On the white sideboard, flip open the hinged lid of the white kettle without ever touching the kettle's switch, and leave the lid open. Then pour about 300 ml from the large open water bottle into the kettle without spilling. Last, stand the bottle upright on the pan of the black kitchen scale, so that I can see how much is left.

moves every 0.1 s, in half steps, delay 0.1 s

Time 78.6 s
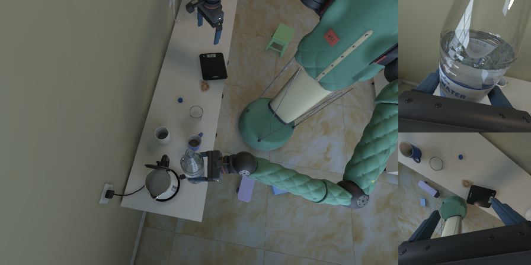C571 R516663419500600500443500582110e529627544 L498696275410543495501514599085e670701254

L493540372469474489500e473494507
L485552380469476489500e463502515
L475560392469480489500e449506523
L472562404472482491500e442510528
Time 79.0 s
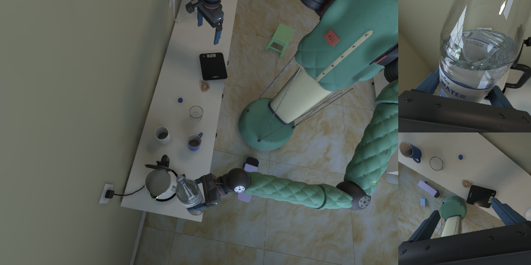C571 R515663419500600500443500582110e529627544 L496706246417546469485536592085e667699254

L481546437481488494500e451508525
L490524470489494497500e465500516
L496508487493496498500e469464496
L496508489493498498500e468428479
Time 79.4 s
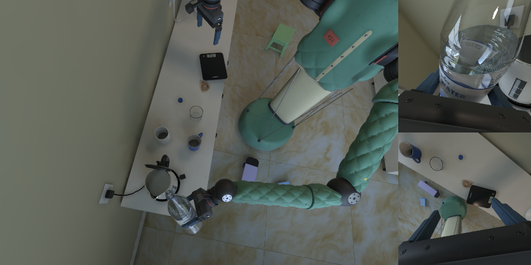C571 R515663419500600500443500582110e529627544 L490717232423545455480549585085e660700257

L496506487493498498500e463400472
L497510484493498498500e454388475
L492510484493498498500e442378485
L496510480492496496500e438374497
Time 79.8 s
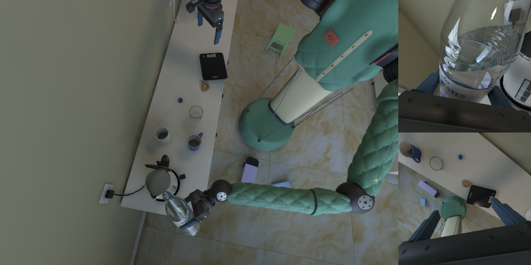C571 R516663419500600500443500582110e529627544 L488722229424543452478553582085e656680251

L497508484492496496500e428372511
L502504480490498495500e419378523
L507506483477498487500e422420532
L507510489465498476500e430466538
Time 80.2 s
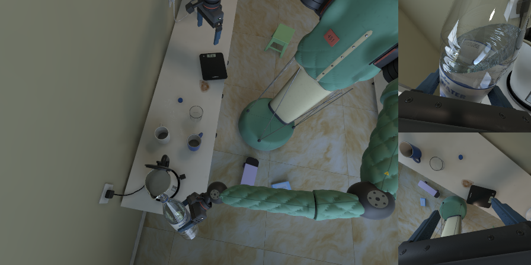C571 R515663419500600500443500582110e529627544 L486726226426542448478558579085e645653251

L506510498462500475500e437488538
Re491500486 L506498498465500478500e446496535
L506488498470500480500
L506482500475500483500
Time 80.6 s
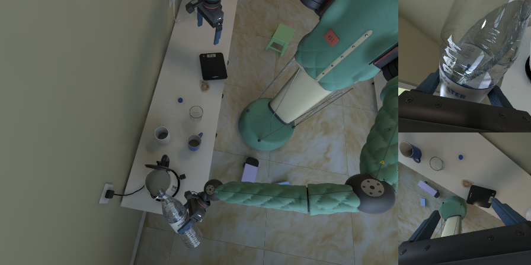C571 R515663419500600500443500582110e529627544 L487729223433539437490579560085e636644255

L506480500481500487500
L506484500487500492500
L506490500
hold
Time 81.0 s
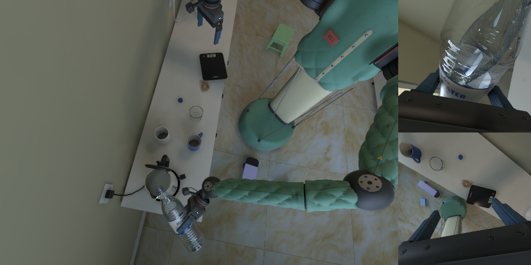C571 R516663419500600500443500582110e529627544 L487727222437537431498587549085e633641257

L503492501497500499500
hold
L503490503496500499500
L505492503
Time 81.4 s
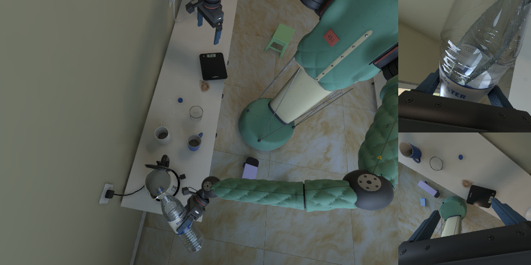C571 R515663419500600500443500582110e529627544 L487727222437537431499588548085e633641258

hold
hold
hold
hold
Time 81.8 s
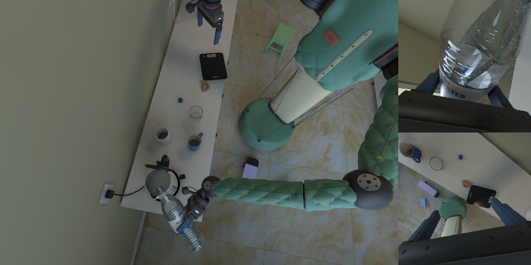C571 R516663419500600500443500582110e529627544 L487727223437536431499588547085e633641258

L503492501
hold
L504492501
hold
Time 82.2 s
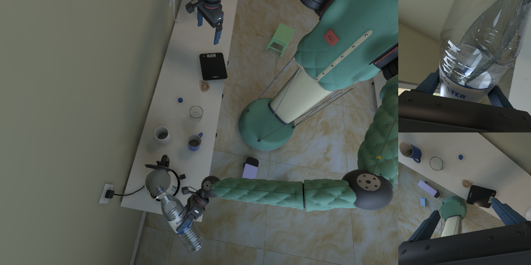C571 R515663419500600500443500582110e529627544 L487727223437536431499588547085e632641258

hold
L506488500493500498500
L508480497487500494500
L509470495482500489500
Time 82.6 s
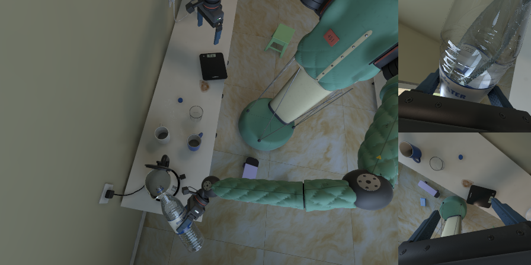C571 R516663419500600500443500582110e529627544 L487727223438536431499588547085e632641258

L510462492476500485500
Re491498486 L508456493473500484500e466482526
L509454495475500483500e468476525
L507456496476500485500
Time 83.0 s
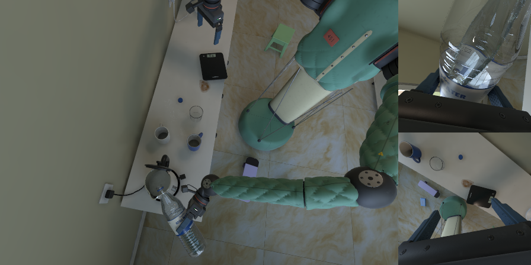C571 R515663419500600500443500582110e529627544 L488722221441532426508594534085e630635260

L505462496479500488500
L504474499487500492500
L504482499
hold
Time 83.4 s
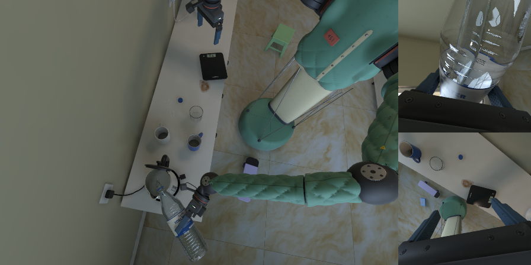C571 R516663419500600500443500582110e529626544 L489714221444526421519597518085e628630262

hold
hold
hold
hold
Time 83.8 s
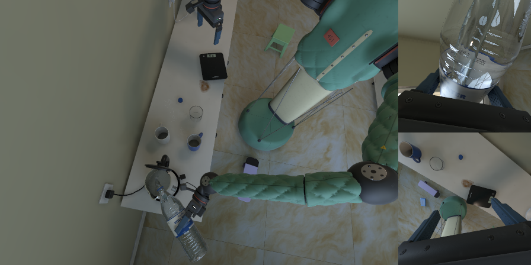C571 R515663419500600500443500582110e529626544 L489714221444526421519596518085e628630262

hold
hold
hold
hold
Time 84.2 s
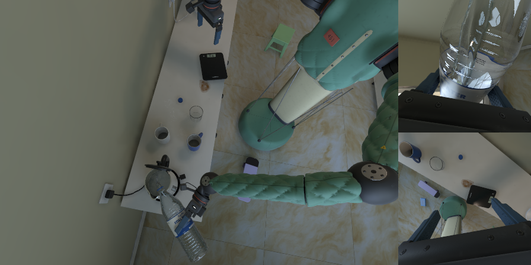C571 R516663419500600500443500582110e529626544 L489714221444526421519596518085e628630262

hold
hold
hold
hold
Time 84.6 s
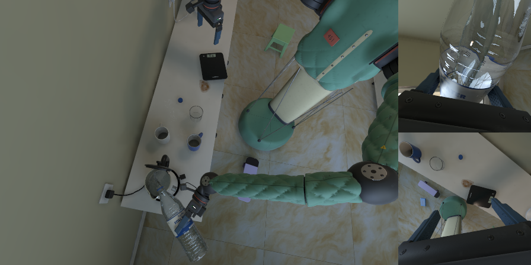C571 R515663419500600500443500582110e529626544 L489714221444526421519596518085e628630262

hold
hold
hold
hold
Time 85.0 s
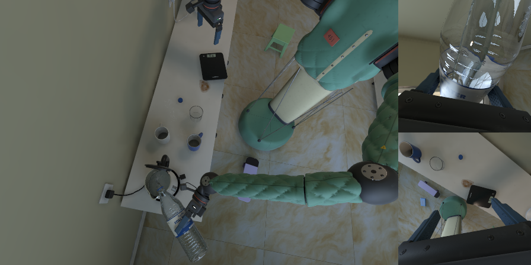C571 R516663419500600500443500582110e529626544 L489714221444526421519596518085e628630262

hold
hold
hold
hold
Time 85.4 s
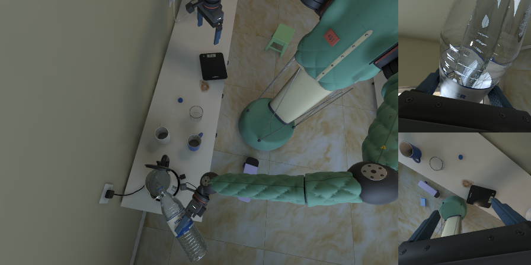C571 R515663419500600500443500582110e529626544 L489714221444526421519596518085e628630262

hold
hold
hold
hold
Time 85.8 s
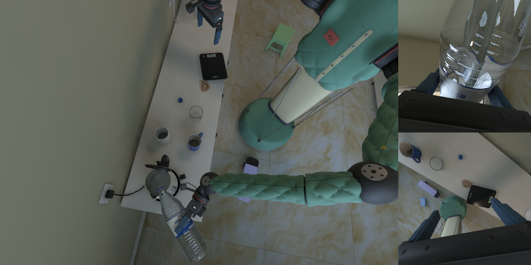C571 R515663419500600500443500582110e529626544 L489714221444526421519596518085e628630262

hold
hold
hold
hold
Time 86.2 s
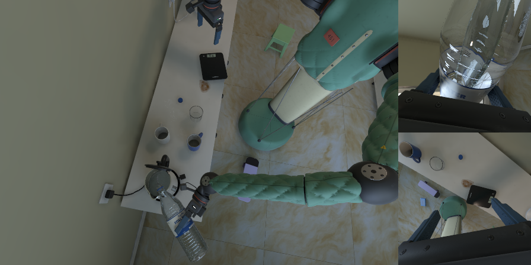C571 R516663419500600500443500582110e529626544 L489714221444526421519597518085e628630262

hold
hold
hold
hold
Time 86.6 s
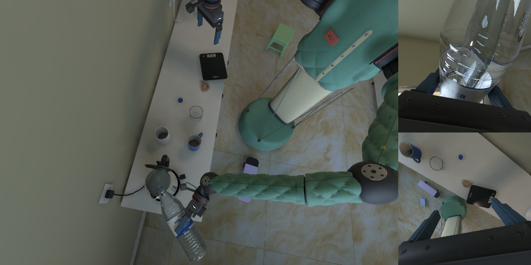C571 R516663419500600500443500582110e529626544 L489714221444526421519597518085e628630262

hold
hold
hold
hold
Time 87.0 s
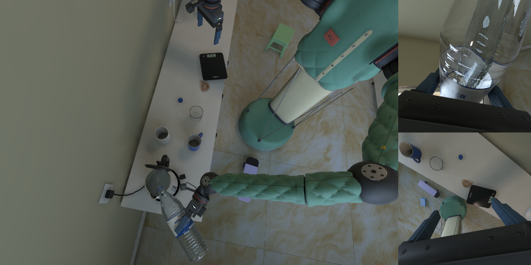C571 R516663419500600500443500582110e529626544 L489714221444526421519597518085e628630262

hold
hold
L504502501506500504500
L503512501511500509500
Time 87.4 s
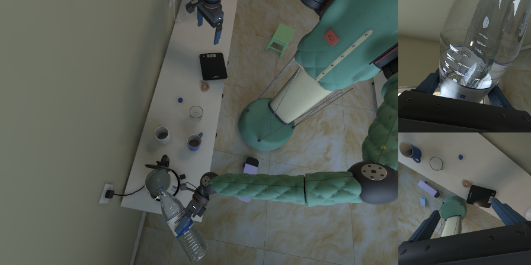C571 R516663419500600500443500582110e529626544 L489714221444526421519597518085e628630262

L503524501517498513500
L501530504520500516500
L501534508526500521500
L499538511531500523500e500552500
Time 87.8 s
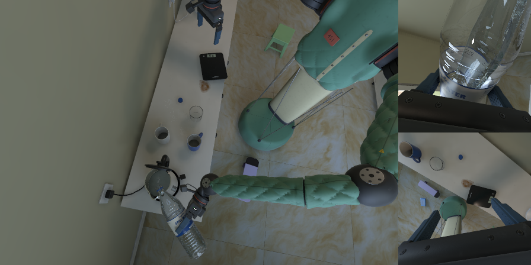C571 R515663419500600500443500582110e529626544 L488720221442531425510595531085e630635260

L497532511534500525500
L496520512534500525500
L499506511535500524500
L503494508536502526500
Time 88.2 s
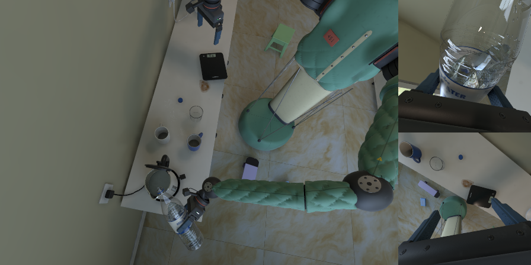C571 R515663419500600500443500582110e529627544 L487728223435538434492583556085e635644256

L503480503534502527500e518526490
L509470508534500525500e516508491
L525466551528504516500e528496484
Re491500486 L547474598522510509500e551522475
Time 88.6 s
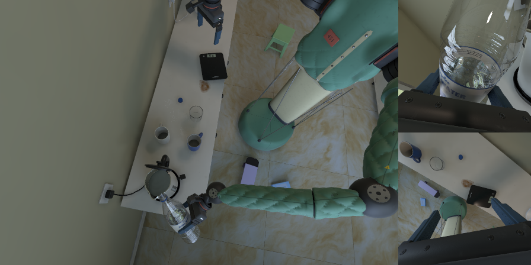C571 R516663419500600500443500582110e529627544 L486727224427542445480563575085e643647251

L557474620522514508500
L559478620523516507500
R504496499 L554478619524516509500
L555480621522518509500
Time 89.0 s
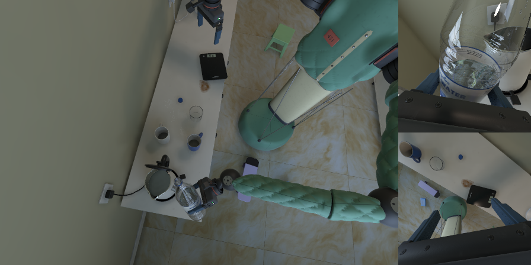C571 R516663419500600500443500582110e529627544 L498722248420546462483543588085e658649244

L558480624522520509500e552552487
L558478622524522509500e549556490
L559478626525524511500e545564496
L557476626523524511500e540566499
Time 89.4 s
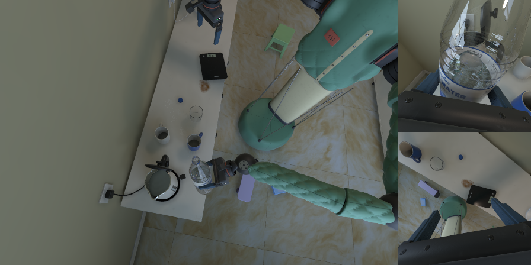C571 R515663419500600500443500582110e529626544 L508719271414547479491528596085e671658240

L553478626521524512500e531566504
L552480630518524511500e524570509
L547482630516524509500e517574513
L544482633516526509500e514592523
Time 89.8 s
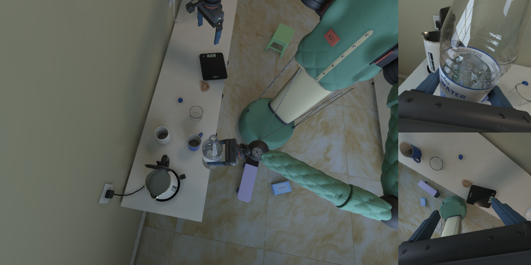C571 R516663419500600500443500582110e529627544 L521715301409541504509509599085e681671240

L542484633513528508500e509606533
L540486632509528508500e499606540
L535488632504526505500e485600545
L532490635501526504500e470580544
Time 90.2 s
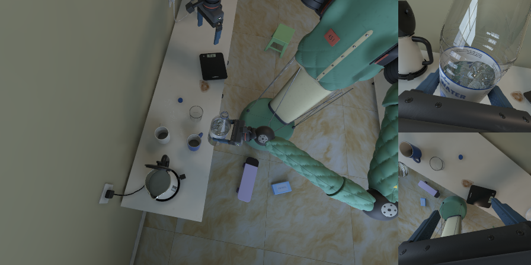C571 R515663419500600500443500582110e529627544 L528713326410536523526501597085e684692246

L527492637501526502500e452544533
L523494633501526502500e439514525
L520494635501526502500e430502523
L517496633500526500500e423502528
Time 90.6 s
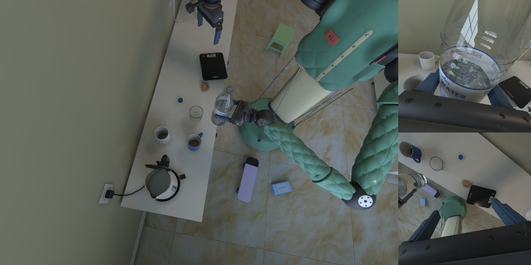C571 R516663419500600500443500582110e529627543 L534713355415535541544501590085e676704254

L513498635500526500500e414500533
L509502634500526500500e410500539
L506502631500524500500e405496544
L503502628501522502500e405492549
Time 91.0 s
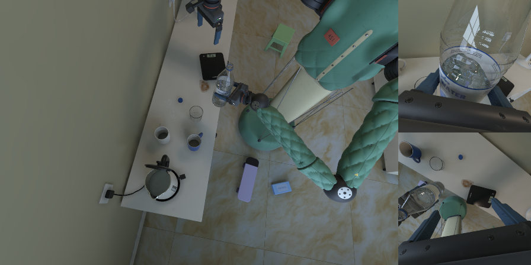C571 R515663419500600500443500582110e529626543 L536714389426535558562501578085e658706262

L499504629501522502500e402490554
L499504629500522500500e402490560
L498504627500520500500e404488566
L499504631500520500500e404486572
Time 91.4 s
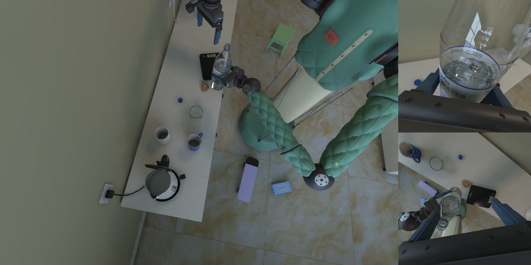C571 R515663419500600500443500582110e529626543 L535716417437534569574501567085e639706274

L498506627500520500500e408486577
L498510625500518500500e413486582
L498526613500514500500e427492579
L500542595500512500500e444500571
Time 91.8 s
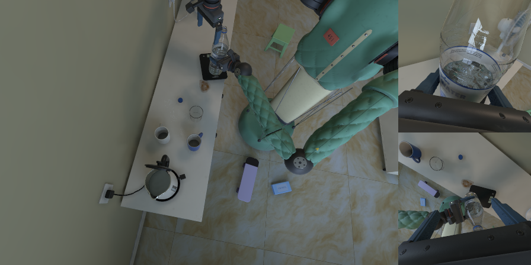C571 R515663419500600500443500582110e528626543 L534718442447535577582500557085e620706291

L502558563500508500500e469512553
L503560533500504500500e488516534
L503552509e498514520
L504536501e499508511
